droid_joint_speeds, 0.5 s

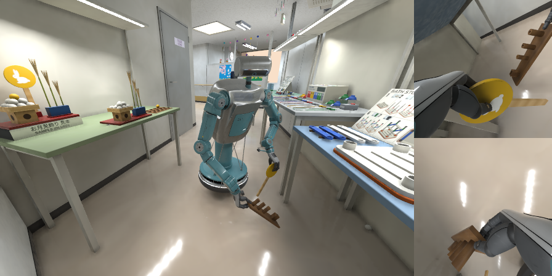R joints 20 23 -24 71 -129 40 -68, 456 -183 272, 40 81 -43, -17 -40 -90, 7, tips 16 37 124, 19 59 124, 4 59 125. L joints 29 49 -75 108 -31 -49 90, 383 191 346, 4 -5 -100, -98 18 -5, 3, tips 16 -37 124, 21 -55 125, 5 -55 126. Torso joints 18. Base. Camera 911 -845 1036, -75 55 -37, 59 81 -1

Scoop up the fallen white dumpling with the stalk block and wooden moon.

[0.19, -0.18, 0.88, -0.56, -0.04, -0.34, 0.38, 1.00, -0.003, -0.001, 0.001, 0.000, 0.000, 0.000, 0.000, 0.000, 0.000, 0.05, 0.01, -0.06, 0.00, 0.00, -0.02, 0.04, 1.00, 0.000, 0.000, 0.000, 0.000, 0.000, 0.000, 0.000, 0.000, 0.000, 0.000, 0.000, 0.000, 0.000]
